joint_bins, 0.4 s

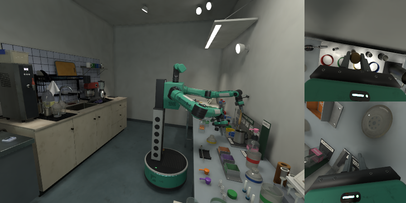R joints 72 55 -90 114 -127 88 16, 562 -315 81, 26 -27 -93, -68 63 -37, 18. L joints 81 9 -69 60 57 -89 46, 800 39 237, 34 1 -94, 0 -100 -1, 31. Torso joints 637. Base. Camera 230 -1623 605, -26 94 -20, 96 27 4

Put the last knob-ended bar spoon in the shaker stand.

111 161 141 145 123 135 219 42 129 124 129 119 127 130 124 52 128 128 128 128
